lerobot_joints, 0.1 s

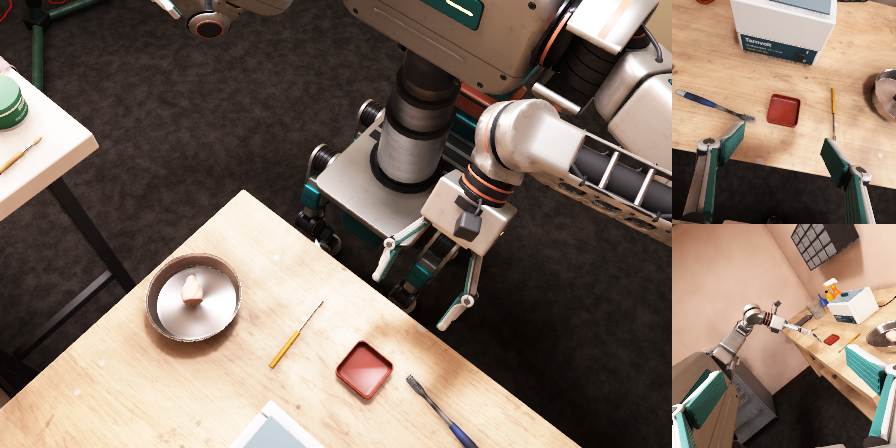R joints 28 30 31 135 -95 108 -25, 375 -240 1183, 21 97 -7, 89 -22 -40, 144. L joints 105 62 -83 137 -144 107 41, 527 279 1024, 58 0 -82, 0 -100 0, 100. Torso joints 240. Camera 842 351 1744, -40 -28 -87, -63 77 5
{"right_j1.pos": 28.0, "right_j2.pos": 30.4, "right_j3.pos": 31.4, "right_j4.pos": 134.8, "right_j5.pos": -94.7, "right_j6.pos": 107.5, "right_j7.pos": -24.8, "right_grip.pos": 100, "left_j1.pos": 104.6, "left_j2.pos": 61.7, "left_j3.pos": -83.1, "left_j4.pos": 136.6, "left_j5.pos": -143.8, "left_j6.pos": 106.5, "left_j7.pos": 40.5, "left_grip.pos": 69, "t1.pos": 239.6}

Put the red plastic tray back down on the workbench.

{"right_j1.pos": 28.0, "right_j2.pos": 30.4, "right_j3.pos": 31.4, "right_j4.pos": 134.8, "right_j5.pos": -94.7, "right_j6.pos": 107.5, "right_j7.pos": -24.8, "right_grip.pos": 100, "left_j1.pos": 104.9, "left_j2.pos": 61.7, "left_j3.pos": -83.1, "left_j4.pos": 136.6, "left_j5.pos": -143.4, "left_j6.pos": 106.9, "left_j7.pos": 40.3, "left_grip.pos": 69, "t1.pos": 239.5}
